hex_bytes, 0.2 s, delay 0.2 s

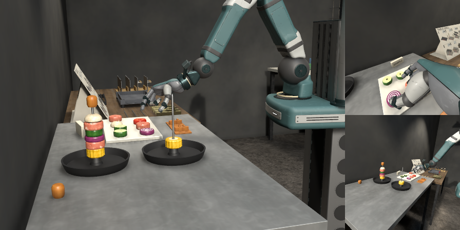R -78 254 1297, -41 66 -62, -83 1 55, 41, tips 15 8 124, 15 85 126, 6 43 74. Base. Camera 1200, -1 21 98, 100 3 0

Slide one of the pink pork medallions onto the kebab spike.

7588C77E27A881183C915800800800800800800800800800800800800
